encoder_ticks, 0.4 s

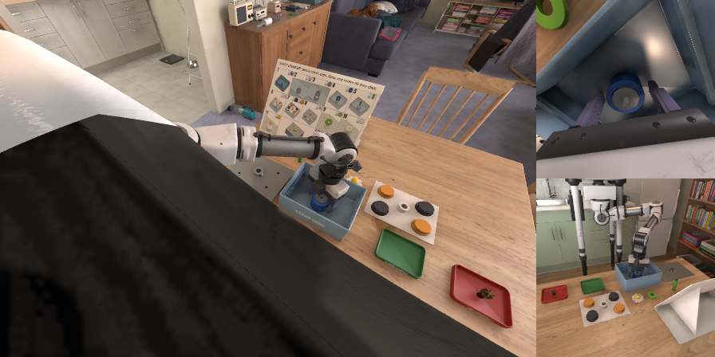R joints -81 99 99 124 -93 -78 -25, 616 134 36, 0 0 -100, -31 -95 0, 76. Torso joints 552. Base. Camera 230 47 588, 49 39 -78, 62 -78 0
1130,3175,3171,3461,995,1164,1767,76,552,0,0,2048

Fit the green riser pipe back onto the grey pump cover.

1118,3211,3111,3458,932,1135,1783,76,553,0,0,2048
